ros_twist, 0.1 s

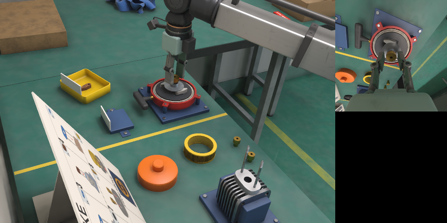R 709 476 91, 0 0 -100, 38 -92 0, 34. Base. Camera -44 912 643, 69 -39 -62, -45 -89 6

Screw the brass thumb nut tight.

twist: {linear: {x: 0.000, y: 0.000, z: 0.000}, angular: {x: 0.00, y: 0.00, z: 0.04}}
gripper: {position: 0.000}
cmd_vel: {linear: {x: 0.000, y: 0.000}, angular: {z: 0.00}}
